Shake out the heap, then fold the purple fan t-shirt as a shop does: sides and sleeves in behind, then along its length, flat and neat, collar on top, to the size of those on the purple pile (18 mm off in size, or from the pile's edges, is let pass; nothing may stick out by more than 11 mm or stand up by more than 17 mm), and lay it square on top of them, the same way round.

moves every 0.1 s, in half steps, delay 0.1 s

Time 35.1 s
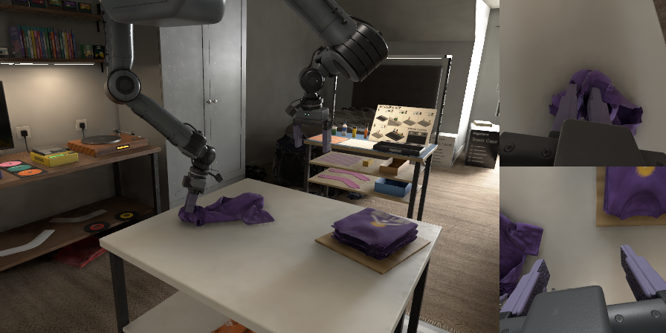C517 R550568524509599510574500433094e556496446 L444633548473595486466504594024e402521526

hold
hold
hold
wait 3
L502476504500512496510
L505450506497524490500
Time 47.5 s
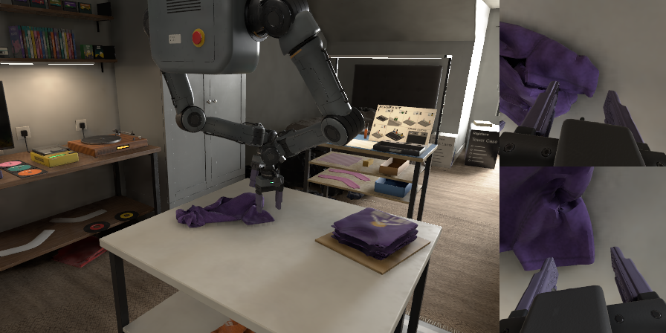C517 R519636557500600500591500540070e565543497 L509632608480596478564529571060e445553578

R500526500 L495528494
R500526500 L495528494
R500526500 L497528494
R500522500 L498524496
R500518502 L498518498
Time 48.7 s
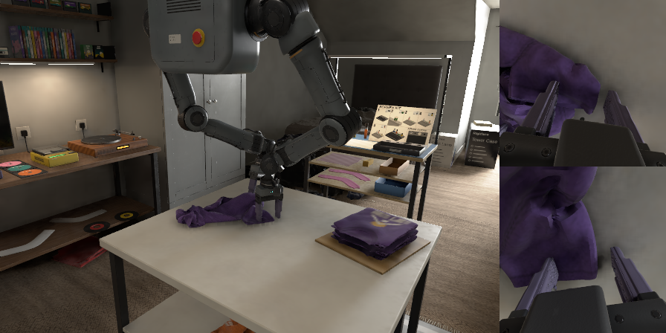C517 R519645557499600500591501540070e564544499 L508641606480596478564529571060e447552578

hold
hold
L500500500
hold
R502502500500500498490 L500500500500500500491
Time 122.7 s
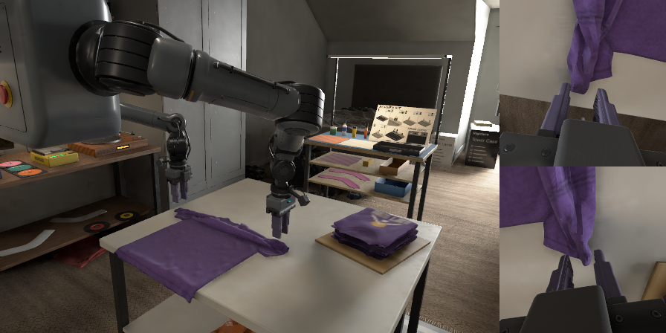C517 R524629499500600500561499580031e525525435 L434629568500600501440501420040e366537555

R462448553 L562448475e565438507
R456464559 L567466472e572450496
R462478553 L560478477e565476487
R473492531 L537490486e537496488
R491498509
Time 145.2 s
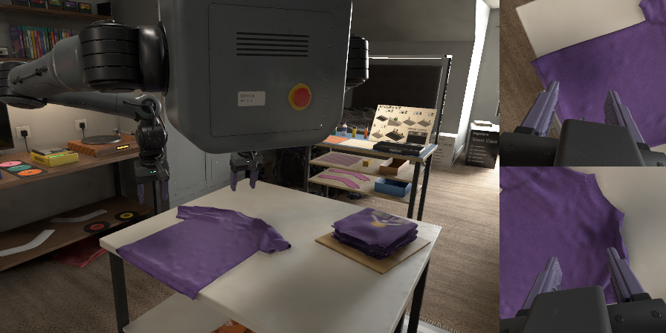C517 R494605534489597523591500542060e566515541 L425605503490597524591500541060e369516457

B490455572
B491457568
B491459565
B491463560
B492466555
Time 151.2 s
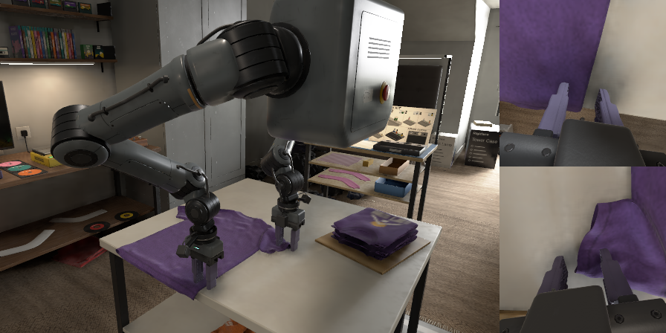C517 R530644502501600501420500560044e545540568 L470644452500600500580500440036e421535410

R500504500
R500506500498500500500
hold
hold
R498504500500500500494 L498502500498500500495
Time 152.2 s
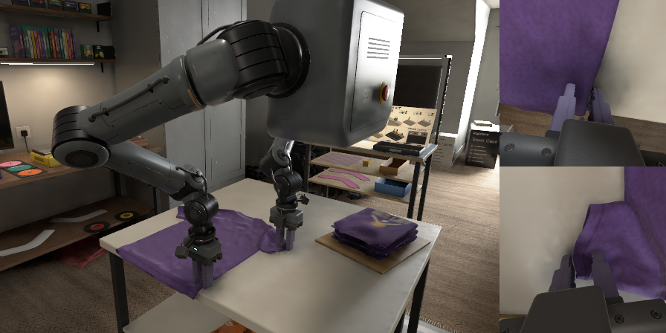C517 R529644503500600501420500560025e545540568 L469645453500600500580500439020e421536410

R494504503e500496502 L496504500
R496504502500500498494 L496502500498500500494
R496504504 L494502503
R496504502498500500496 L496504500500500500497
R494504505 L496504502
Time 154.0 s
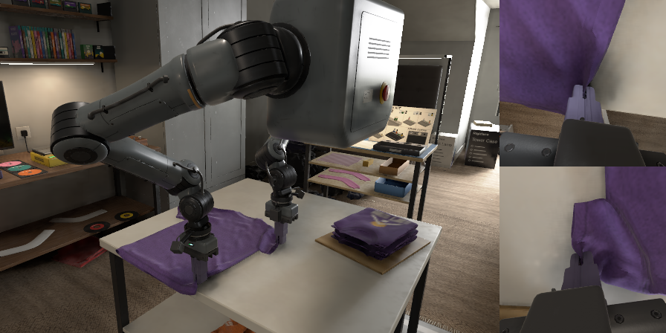C517 R526639505502600498420503561003e544535570 L467642455502600498580497440003e420534411

R483458512495500494500 L493480505495500494500
R476456517495500493500 L487478508495500494500
R472456521495500493500 L487480512495500493500
R465460526495500493500e491458511 L483482514495500493500
R459464531495500493500e489460507 L481482514495500493500
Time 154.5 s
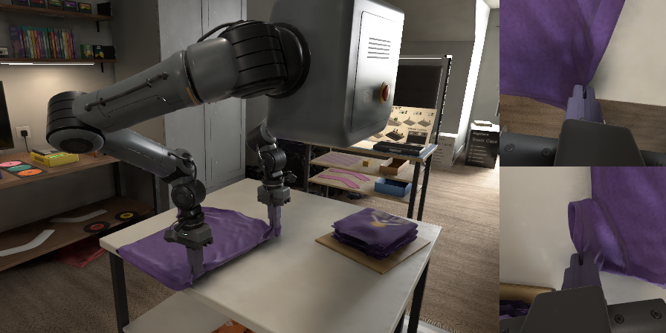C517 R520627509508600494421510560003e543526573 L464636457508599494579490440003e419529412

R452466536495500493500e489462505 L480484516493500493500
R448472538493500491500 L476486517493500493500
R442478541493500493500 L476490519495500491500
R442486543493500493500 L474494519493500493500
R441496543495500493500 L476498519493500493500
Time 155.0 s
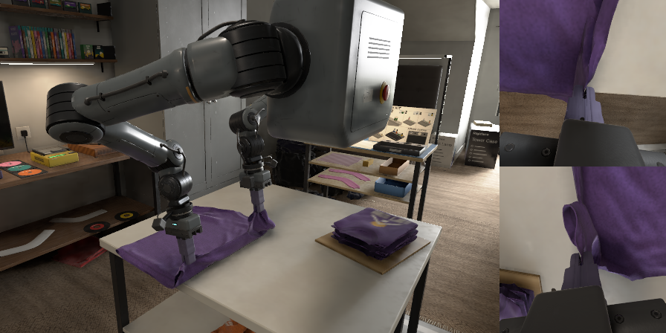C517 R507619519515598488422519560003e540517575 L458632461516598489578481441003e418525414

R441504545495500493500 L476500521495500493500
R442510543495500493500 L476504517495500493500
R444518541495500493500 L478508517493500493500
R450526538495500493500 L480512516493500493500
R454532535495500493500 L481514514495500493500
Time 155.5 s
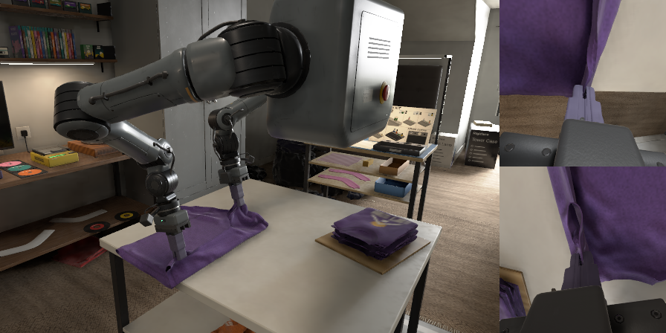C517 R491620530522596483424528558003e531516571 L452633466523596483577472442003e419525420

R459536529495500493500e452514463 L483516510495500493500
R467538524495500494500 L485516508495500494500
R472540521495500494500 L489516507495500494500
R478542517495500494500 L493516509495500494500
R483540512495500494500 L494516505495500494500
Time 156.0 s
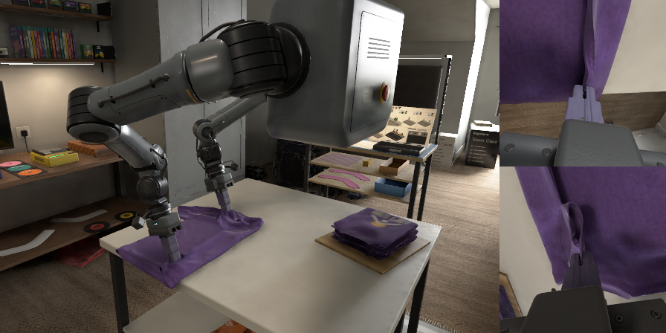C517 R480630538529593478426537556003e519522560 L447637469529593478574464444003e422528426

R489538509498500496500 L496516502497500494500
R493536505498500496500 L498514502498500496500
R494532503498500496500 L498512502498500496500
R498520502 L498508500
hold
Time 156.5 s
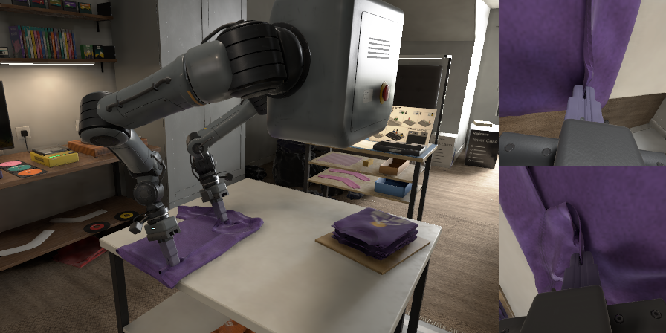C517 R477640541533591474428542555003e511530549 L446641470533591475573458445003e425531431

hold
R500500500
hold
hold
hold
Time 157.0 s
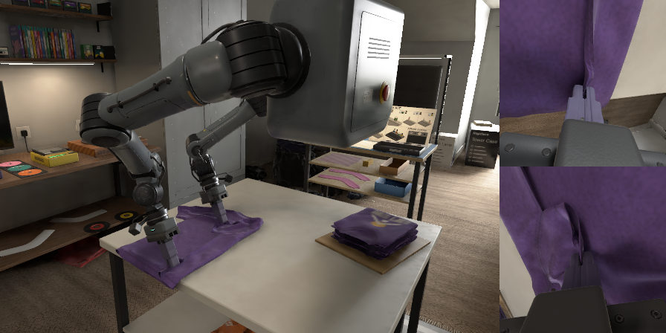C517 R477641541533591475428542555003e511531548 L446641470534591475572458445003e425531431

R500500500 L496500502
R498500502 L493500505
L493500507
L493500507
L496500502498500500500
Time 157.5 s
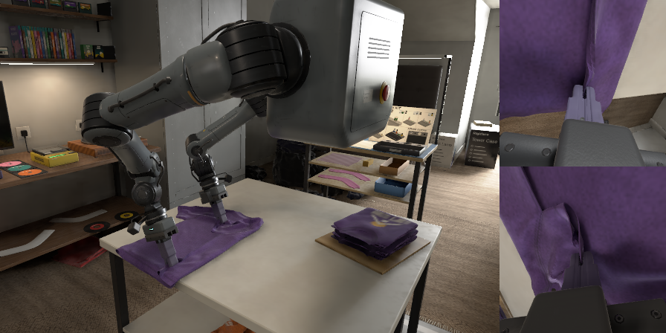C517 R477641541533591475428542555003e511531548 L445641472534591475572458445003e425531432

L498500500
hold
hold
R498498500500500498513 L500498500500500500513
R498496500500500498525 L498496502500500500525
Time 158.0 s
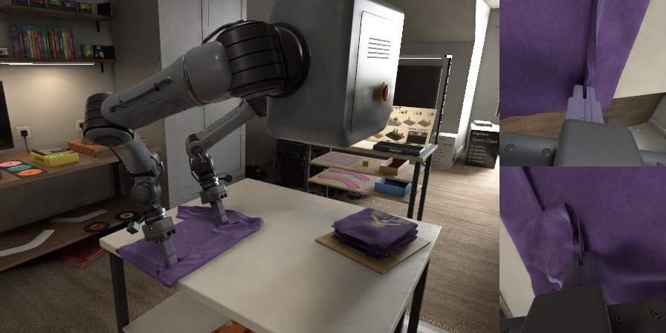C517 R477641541533591475428542555003e511531548 L444641472533591474572458445003e426531433

R498496500
R498494502 L498496502
R498494502 L498492502
R496488502500500500505 L496488502
R493472505 L491472507
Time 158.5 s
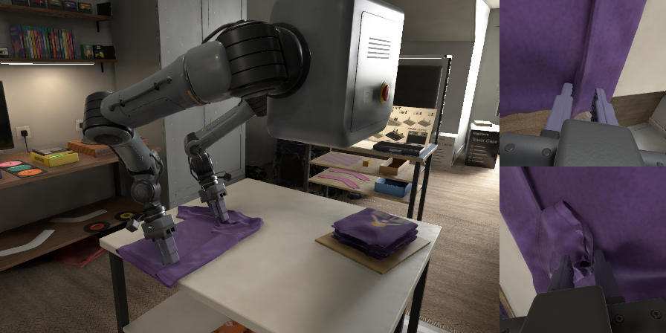C517 R476640541534591475428542555030e510531547 L444640472533591474572458445028e426530433

R491456509500500502514 L485456512502500500508
R489452509505500506500 L485452510505500506500e480462486
R493456507507500511500 L493456507507500511500
R498462502512500517500 L496462502512500515500
R498466504514500520500 L498466502514500519500
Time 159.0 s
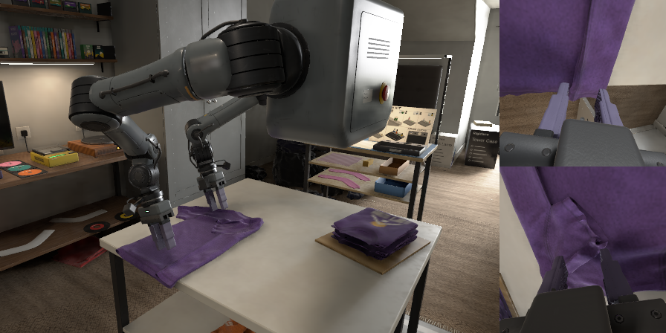C517 R474628543528594479426535557044e514522555 L441629474528594479575465444036e421523430

R498470500514500520500 L498470500517500522500
R500474500516500520500 L500474500517500522500
R504480498516500520500 L502478498514500520500
R506486497514500519500e535478526 L504484500514500519500
R508490497512500517500 L506490497514500517500
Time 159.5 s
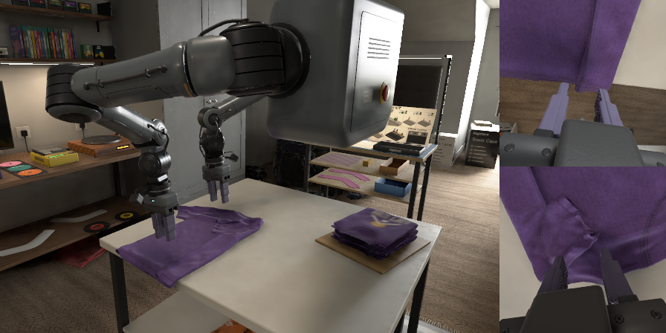C517 R474621543509599494421511560044e527515568 L441621474508599493579489440036e417517419

R509494495510500515500 L507494493512500515500
R507498495505500509500
hold
R498500500
hold
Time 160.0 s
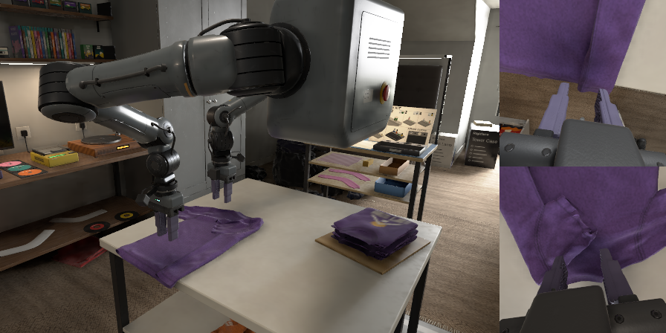C517 R475620542499600500421500561044e532513572 L442620474500600500580500440036e416516415

hold
hold
hold
R500502500
hold
hold
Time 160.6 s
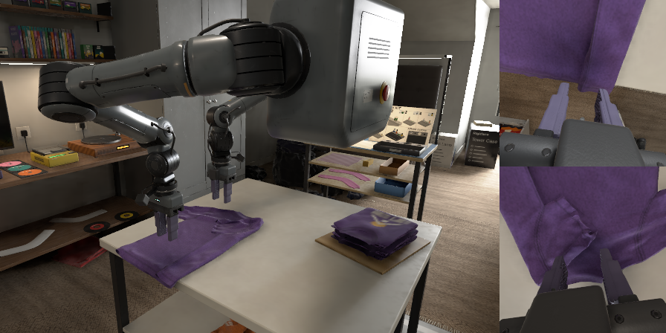C517 R475620542500600500421500561044e532513571 L442620474500600500580500440036e416516415

hold
B504500500
B516500500
R498498502502500500500 B531500500
B544501500
B551501500
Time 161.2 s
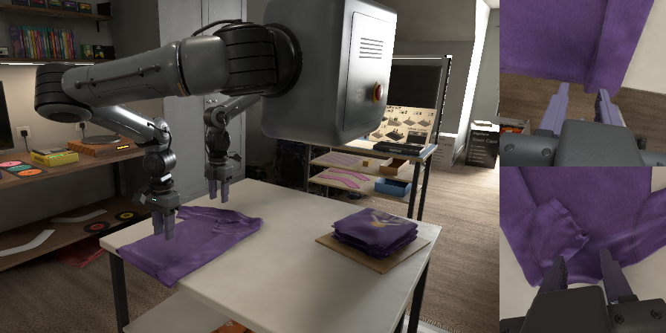C517 R471621546500600500420500561044e526513575 L438620477501600500580499440036e410516419

B551500501
B543500501
B530500500
B514500500
hold
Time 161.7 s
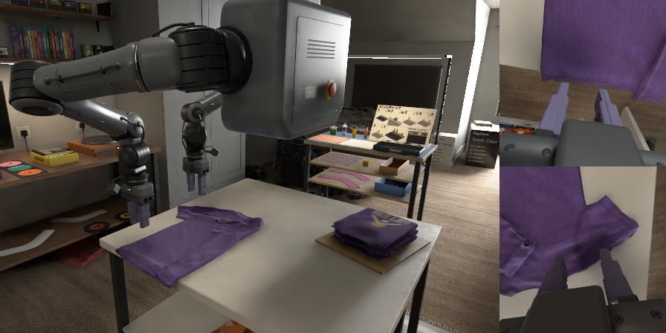C517 R450620561500600500420499561044e506513590 L416620493500600500580500440036e391516433

hold
hold
hold
hold
hold
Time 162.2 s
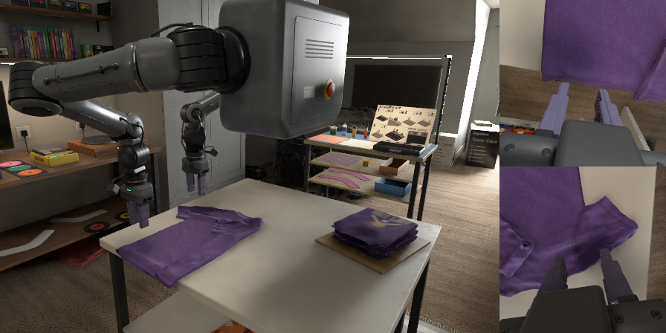C517 R450620561500600500420500560044e506513590 L417620492500600500580500440036e391516433

R478508517500500500506 L483508512
R454514535 L465518526
R441516543 L456522535
R437518545 L454524537
R441520545 L458524535
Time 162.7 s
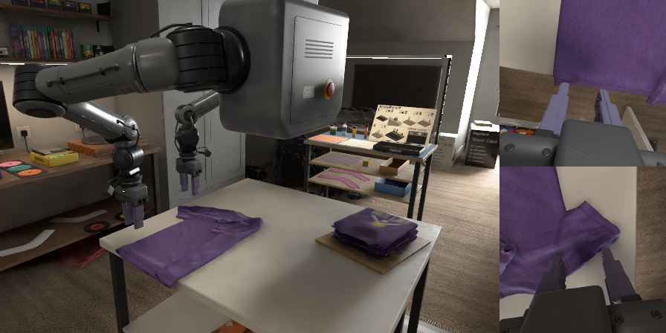C517 R442623567500600500420500561050e501515587 L410623497500600500580499440036e391517437

R450516538 L463520528
R470508522 L478510517
R491502507 L493504505
hold
L502500500
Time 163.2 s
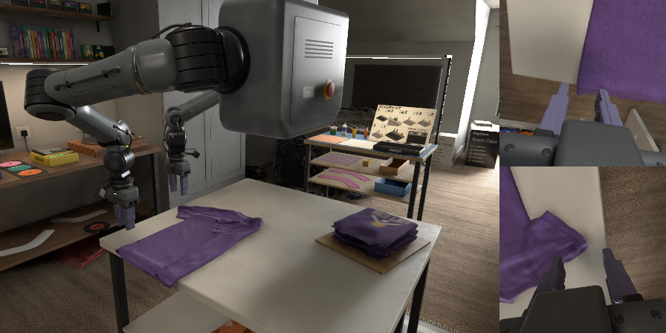C517 R431626575500600500420500560050e494518581 L403627503501600500580499440036e393520442

hold
hold
R500510500500500500494 L500510500
R500522500 L500522500
R502532500 L500530500
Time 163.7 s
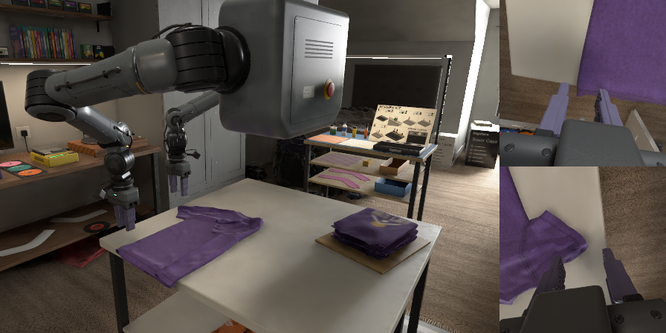C517 R431628575500600500420500560050e494518581 L403629503500600500580500440036e393520442

R504538500 L500534500
R504540500e492520487 L500536502e507514511
R502542500e488520483 L498538500
R502540500 L498538500
R502538500 L500536500
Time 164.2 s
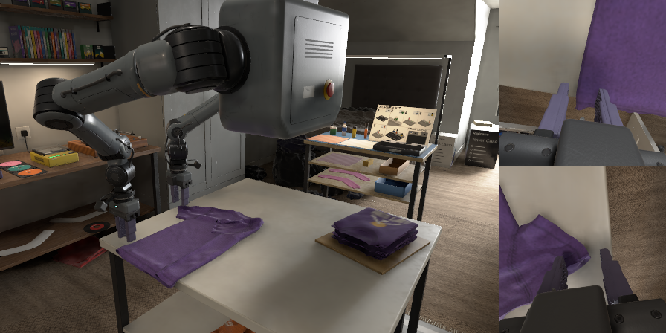C517 R432638575500600500420500560044e492524577 L402639503501600500580499440036e395525444

R502532502 L500530500
R502524502 L498522500
R500514500 L498512502
hold
hold
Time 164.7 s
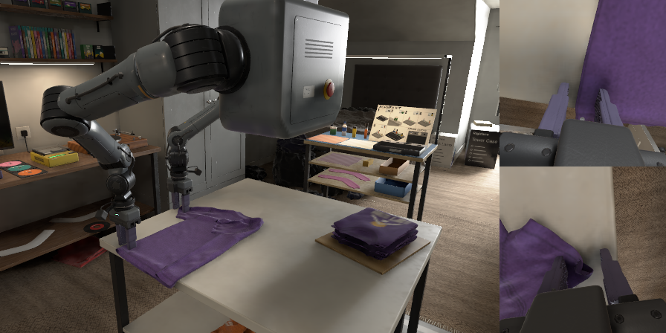C517 R432645575500600500420500560044e491529574 L402645504501600500580499440036e397529446

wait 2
R504504498500500500493 L504504498500502502495
R506504495500500500487 L506504495500502502490
R507504495
R507504495500500502483 L507504493500498500485
R506504495 L507504493
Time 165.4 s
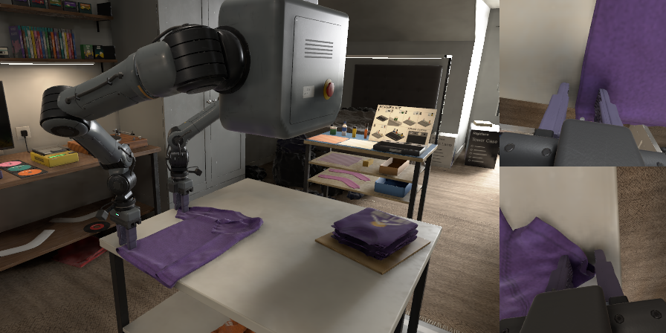C517 R433645575501600500420500560025e491529574 L403645504500600500579500439033e397529446

R507504495500500500492 L506502495502500500489
R507504495 L506504495
R507504495500500500494 L506504495500500500495
R509504495 L507504493
R507504495500500500496 L505504493500500500497
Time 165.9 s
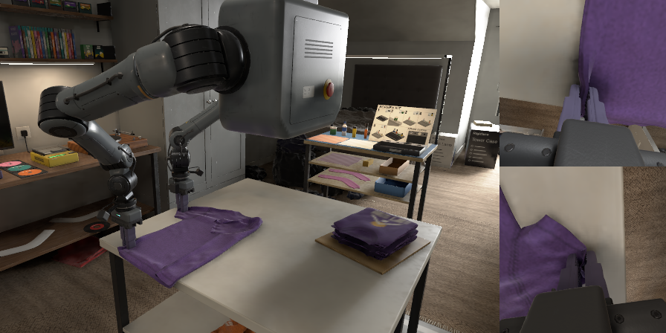C517 R434645574500600500420500560011e492529575 L404645503500600500580500440010e397529445

R509504493 L507504493
R509504493500500500495 L505504493500500500495
R509504495 L507504493
R507504495 L505504493
R506504495 L505504493
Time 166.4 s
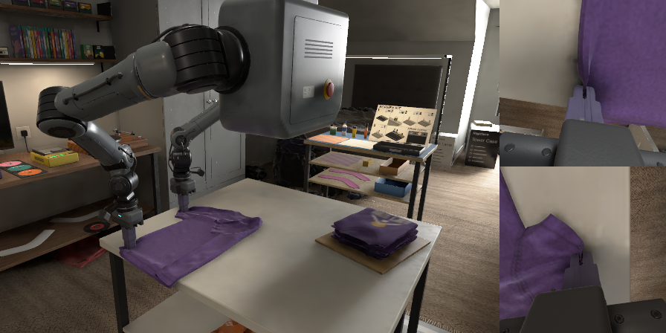C517 R436645573500600501420500560003e493528577 L405645502500600501580500439003e397529444

hold
hold
hold
R506486495500500502500 L504494496500500502500
R507468495503500506500 L504486496503500506500
R507458495505500506500 L504480498505500506500
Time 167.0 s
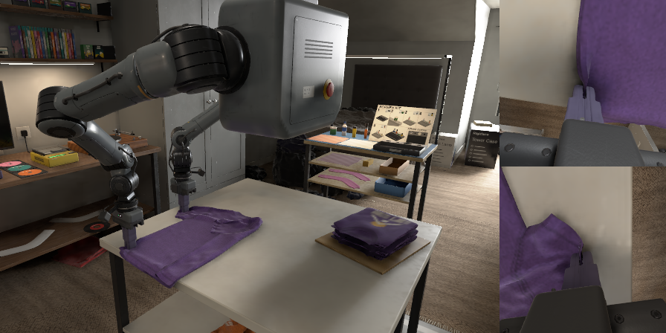C517 R436643572500600501420499560003e494528578 L406644501500600501580501439003e396529443

R507456493505500506500 L504478498505500506500
R513454488505500507500 L505476493505500507500
R520452484505500507500 L509476493505500507500
R528452481505500507500e527468527 L513478492505500507500
R532454476505500507500e527464525 L513478490505500507500
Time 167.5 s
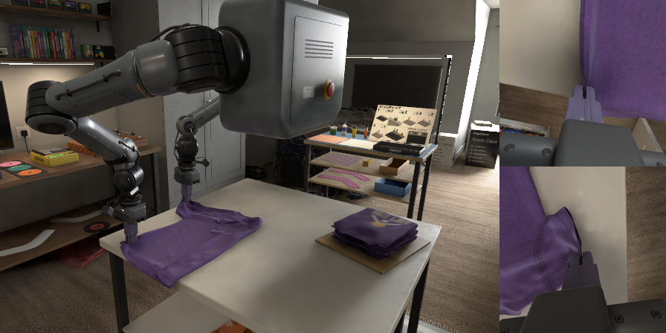C517 R440631569493600506421491560003e502520586 L407638500493600505579508440003e394526438

R539456469505500507500e533474524 L517480486507500507500
R544460465507500507500e535482522 L520482484507500509500e492488483
R550466460507500507500e530484519 L524484481507500509500
R556472459507500509500e528488515 L524484481507500509500
R559480455507500509500 L528490479507500509500
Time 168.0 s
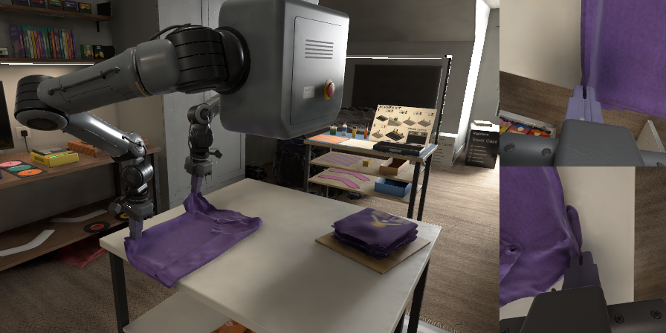C517 R451619561485598511422481559003e511513593 L412632496485598511578519440003e392523434

R563486451507500509500 L530494478507500509500
R563494451507500509500 L528498477507500509500
R563504453507500509500 L528502479507500509500
R561512455507500507500e491524491 L528506481507500509500
R557518455507500509500e482530486 L526508481507500509500
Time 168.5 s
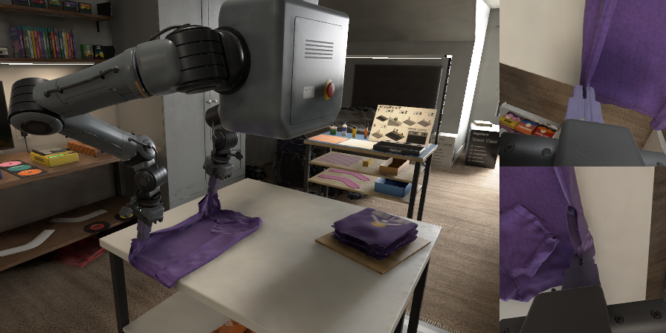C517 R468616548476595518424470558003e515515595 L420631490477596518576529442003e392525429

R552526458507500509500e480542482 L522512481507500509500
R546532463507500507500e481550478 L520516482507500509500
R541536469507500507500e485552476 L520516486505500509500
R533540474507500509500e489550477 L515518490505500509500
R528542481507500509500e494546479 L513520492507500507500
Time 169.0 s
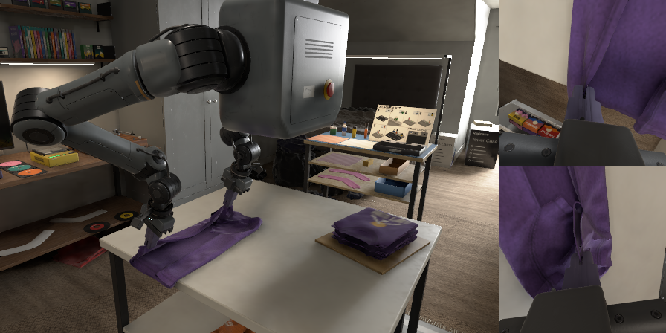C517 R482623537469592524427461556003e511526589 L426634485468592524573539444003e393530429

R522540483505500507500e496536480 L509518493507500507500
R517540486505500506500e484524482 L507518493505500507500
R511538491505500506500e471512477 L506518497505500506500
R506534495505500506500e463506476 L502516498505500506500
R502530498505500506500e463504478 L500514498505500506500
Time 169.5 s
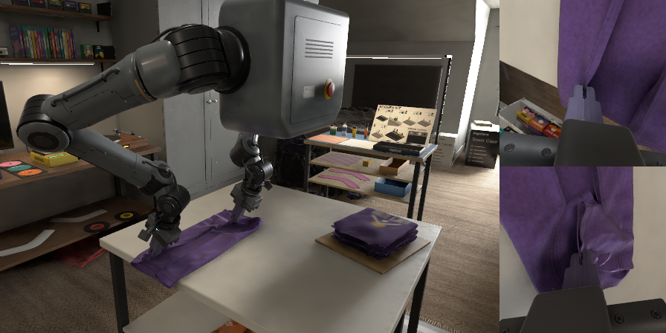C517 R488635533462588529430453553003e507535583 L429640484462588528570547447003e395533431

R502518498e478502486 L500508500
R502506500e492500497
Re498500502
hold
hold
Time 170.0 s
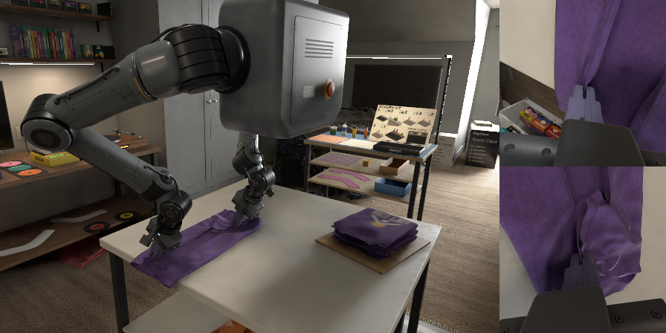C517 R488639532460587530431450552003e502536580 L429641484460587530569550448003e395533433

hold
R500502500 L496502502e500502496
R500504500500500500513 L493504505500500500513e499504492
R502500500 L496502502e499502492
R502496500500500500525 L500498500500500500525e500500496
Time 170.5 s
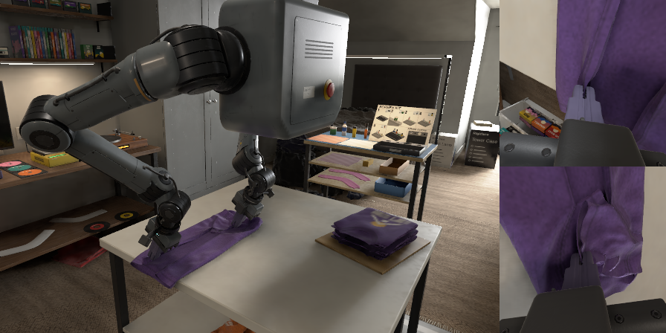C517 R488639532460587530431450553003e502536580 L428642484460587530569550448003e395533432

R502496500 L502496500e500500498
R502496498 L504494500e499502494
R502494496 L504492498
R504488496 L504490496
R507472493 L507474493
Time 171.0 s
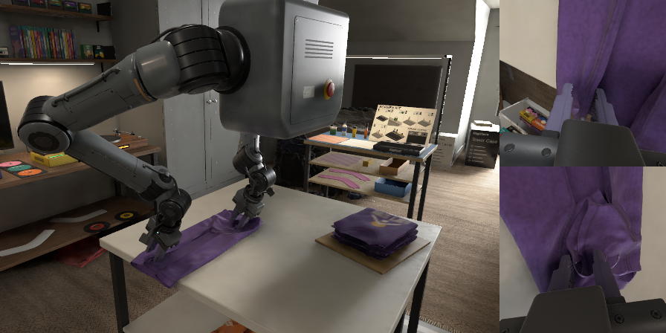C517 R489638532461587530431450553028e504537581 L429640484460587530569550448028e395534431

R511460491 L513462492
R510472497500500500503e575522526 L511474493
Re526490519 L504492498500500500503
Re508482515
Re508486513
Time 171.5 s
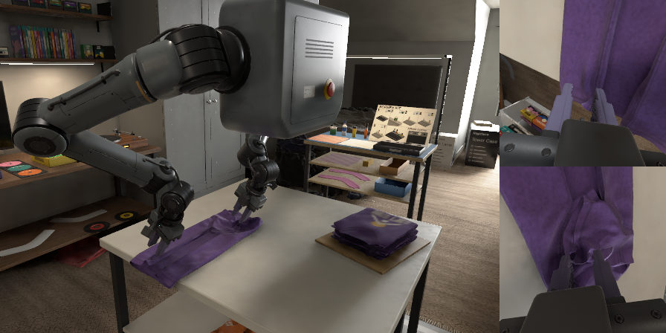C517 R490632531461587530431450553028e522542587 L430634482460587530569550448028e395534425

Re506484513
Re503486512
Re501488510
Re501486510
hold
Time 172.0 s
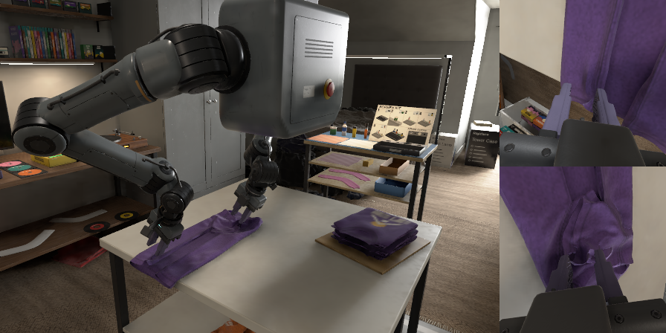C517 R490632531461587530431450553031e525539589 L430634482460587530569550448031e395534426

Re497490506
R499492494498498498529e527500509 L502492500500500498519
R501476492493500495500e598520513 L506476497495500494500
R506466495491500491500e649542501 L507470495493500491500
R501472490491500493500e634548479 L504476496493500493500
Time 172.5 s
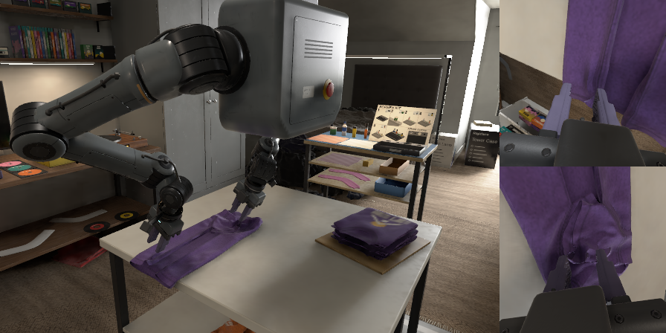C517 R490628530463589528430454554042e535540591 L431631482463589528571546447032e395536422

R493482491494500497500e601544464 L498484498495500494500
R496486504496500496500e590534463 L500490498495500494500
R501488512498498496500e590528460 L500492498495500494500e504504496
R496484500496498496500e578538445 L504492500495500494500e500506496
R489484493496498496500 L502492498495500494500
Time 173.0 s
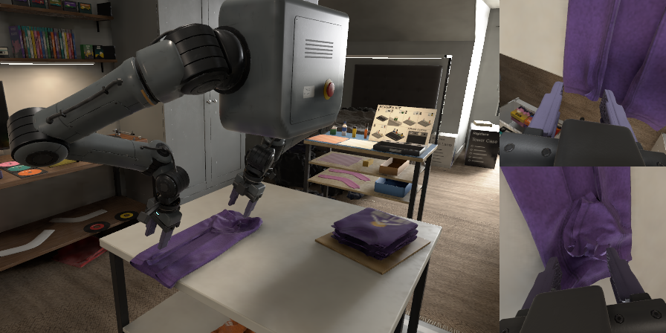C517 R491624530468592523427461555060e568552582 L432627482469592524573539445050e396538418

R499488508497500494500 L498490498496500496500
R504486516497500494500 L500490498495500494500
R498480514495500494500 L504488500495500493500
R504484518495502493500 L500486496493500491500
R508486519497502490500e529532368 L497486494493500491500
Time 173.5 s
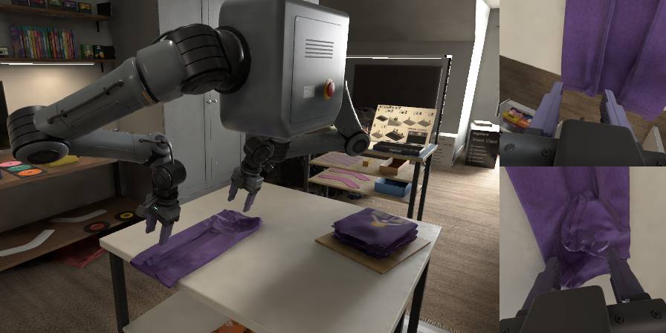C517 R491620532474595518424468557060e590565551 L432624481474595520575532443050e396537419

R508484521495502491500e504528379 L502486498493500491500e491480511
R505478530492502487500e476534360 L502484496488500487500e486466520
R506476536488500481500e440538362 L501480492486500483500e484456518
R503478542486500481500e416538401 L499480492486500481500e483454514
R499482546488500481500e410536448 L501486494486500480500e485456514
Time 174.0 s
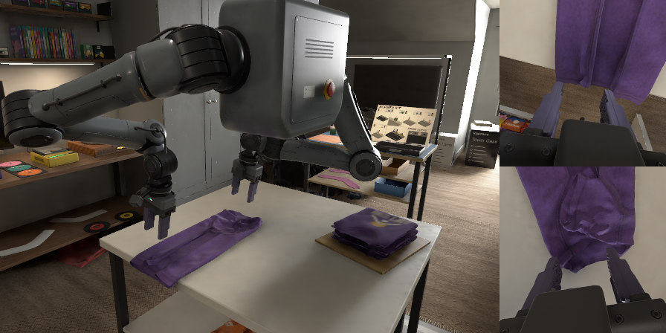C517 R494615539487599509421484560060e589575510 L432619479487599510578517440050e393529422

R498486551488500483500e414532486 L504492496486500481500e489460513
R496490549490500485500e424526509 L501494494488500485500e493474507
R495496531493500491500e451518514 L500496496493500491500
R497498510e481508510
Re497502506 L502502498
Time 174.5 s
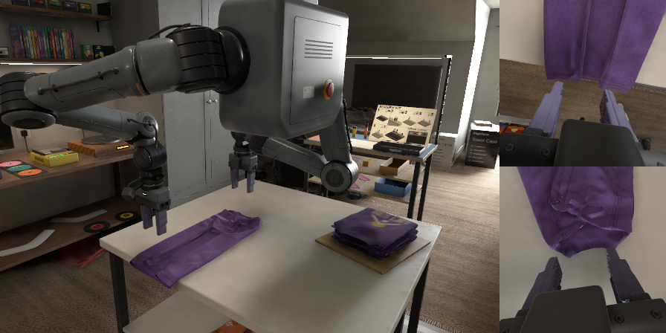C517 R494613550499600499420500560060e568582503 L432617478500600500579500439050e390521425

hold
hold
hold
R498500500
hold
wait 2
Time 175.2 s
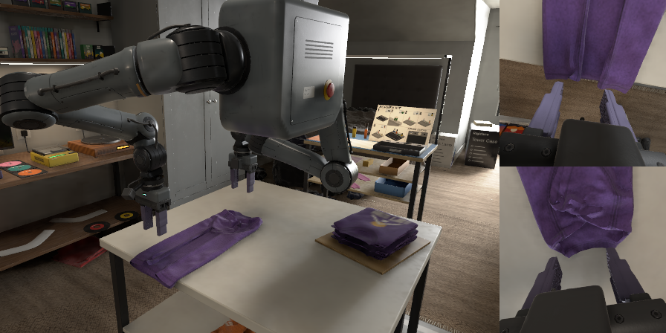C517 R494613550499600500420500560060e568582504 L433618478500600500580500439050e390521424

B500500499
B500502495
R500498500 B501505489
B502507482
B503510475
B505512469
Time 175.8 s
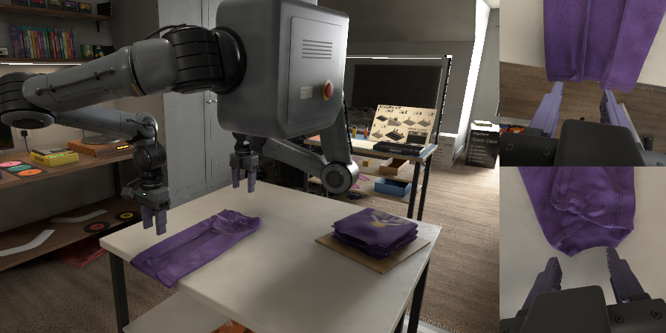C517 R495612550499600500422500563060e568582501 L432618479500600500578500437050e388521427

B506515462
B506517456
B507519451
R500502498500500498500 B508521446
B509523441
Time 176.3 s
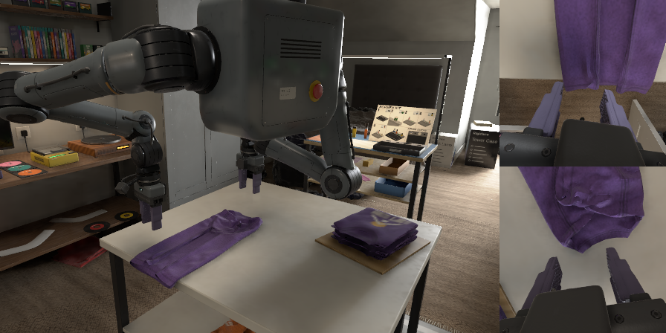C517 R501612547499600500433500574060e566582489 L428618487500600500567500426050e376521443

B509525436
R500500500 B510526432
B511527429
B512529425
B512530423
